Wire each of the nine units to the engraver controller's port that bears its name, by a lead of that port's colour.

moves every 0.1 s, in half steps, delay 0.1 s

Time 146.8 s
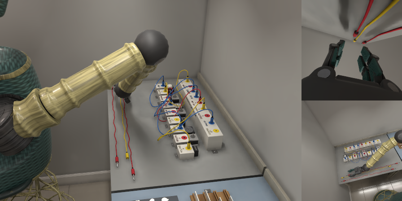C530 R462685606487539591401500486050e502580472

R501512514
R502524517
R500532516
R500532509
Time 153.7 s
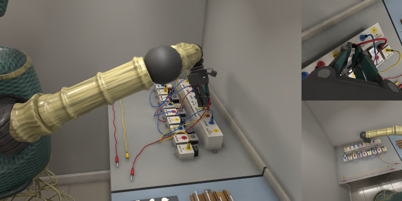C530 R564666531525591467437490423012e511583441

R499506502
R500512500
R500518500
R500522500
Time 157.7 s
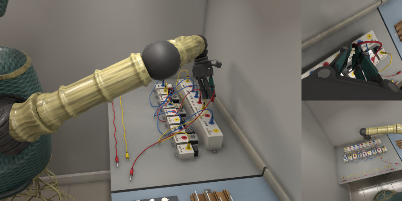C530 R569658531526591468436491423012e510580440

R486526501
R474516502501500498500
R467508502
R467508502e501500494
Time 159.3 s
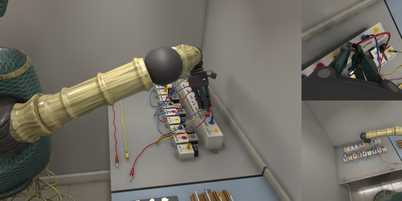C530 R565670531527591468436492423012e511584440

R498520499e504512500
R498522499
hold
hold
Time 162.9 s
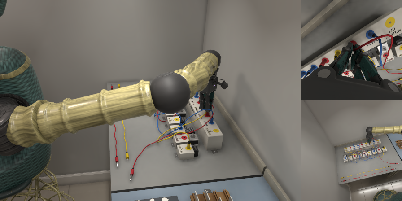C530 R566671529502600500436501423007e516596422

R503516499
R503500499501500503517
R503496499
hold
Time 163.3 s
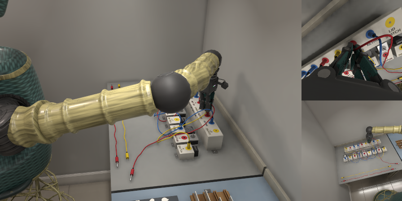C530 R567671529500600500436500423020e515595422

hold
hold
hold
hold
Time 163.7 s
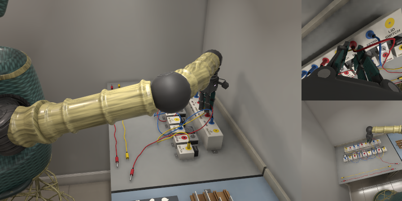C530 R567671529500600500436500423024e515595422

R497484501
R497466498e497490494
R489436491e491476483
R479416484501496503500e486468472
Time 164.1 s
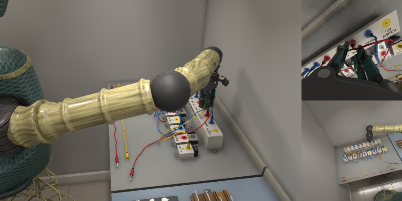C530 R565661528500600500437500423024e514592420

R467418473507478508500e488476456
R459440463508462514500e491494442
R461462460509456517500e497510448
R465474464509454521500e498516458
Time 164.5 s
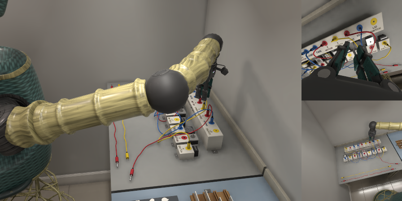C530 R558649521492600504456500410024e512589409

R464482466508452523500e501520469
R462484465505452524500e502520476
R461488460503452524500e502520480
R459492459501452523500e503520483
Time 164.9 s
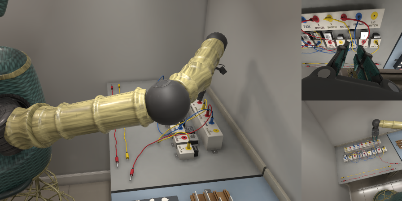C530 R549645512472596502495500400024e512593403

R457494458500452525500e502516488
R454496456498452524500e501512489
R450500454495454522500e497494494
R450504454492454523500e490468501
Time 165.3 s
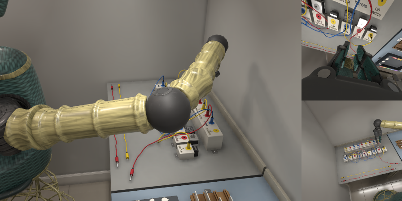C530 R539645501459590487530500404024e512595400

R447504455492452523500e486452508
R445508455490452522500e484448512
R444512453487452520500e483448514
R443514450485452519500e481446517
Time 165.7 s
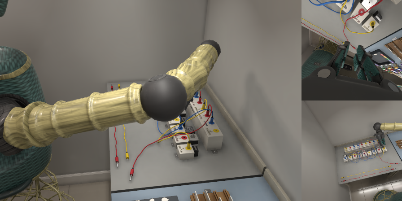C530 R528647491455582465561500421024e509584401

R442516452483454518500e478442522
R441520454481454517526e477440529
R441522454482452515500e476438535
R438526454481452514500e472434542
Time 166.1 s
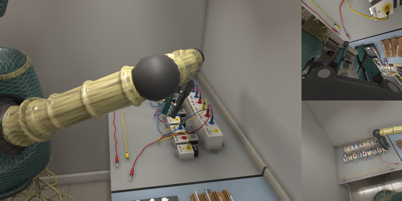C530 R515651480462571440585500447050e504571406

R438530454480452512500e469434551
R438534454479454509500e467432564
R434542454476456507500e461426586
R429552451471458507500e460432608
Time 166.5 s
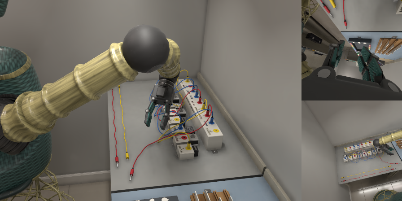C530 R501660470482556419598499478050e496556420

R428568448471468507500e482472602
R431580450472482505500e508512589
R445590458480492503500e510522597
R462588470488498500500e511530586
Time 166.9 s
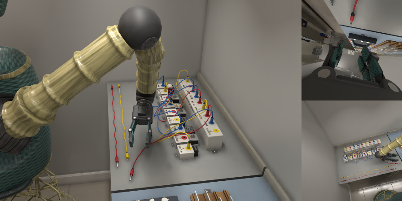C530 R488678460492540409600500491050e495555441

R476566486
R490542494500500500500
R497522496
hold
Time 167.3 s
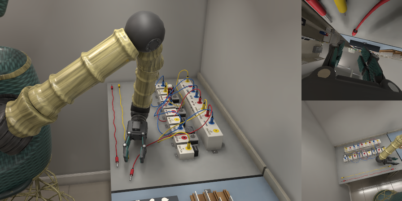C530 R486686458492539408600500491050e498561449

hold
hold
R496508495500500500470
R491520491
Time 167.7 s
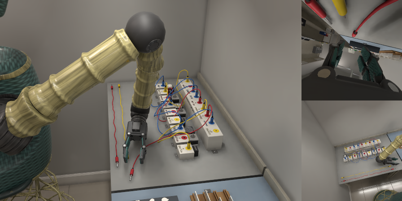C530 R486687458492539408600499491050e498561449

R492530493499502502500e517526503
R496536495
R497532496502500501500
R498520499
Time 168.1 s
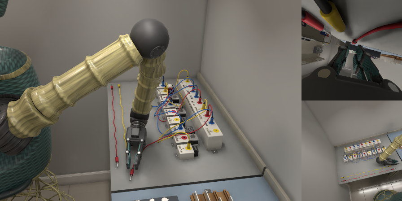C530 R485694457491539408600500490020e501567451

R497510501
R499508502500500500480
R502506501
hold
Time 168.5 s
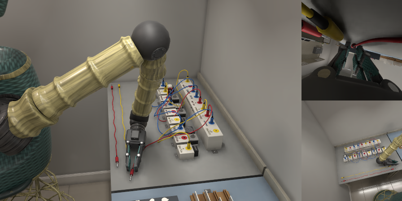C530 R485695457491539408600500490012e502568452

hold
R497502501
R499490502
R501472503504500500500e490478476
R508442507512500500500e477448446
